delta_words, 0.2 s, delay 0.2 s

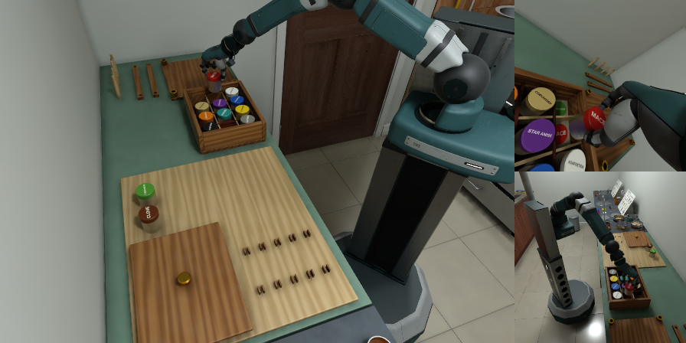R -155 618 1143, -5 98 21, -91 -13 40, 31, tips 15 15 124, 15 77 125, 6 45 67. Base. Camera 767, 0 70 72, 100 -1 0

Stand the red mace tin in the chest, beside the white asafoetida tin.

R down 28 close 15t500505499i500495499m500500500 B500500500
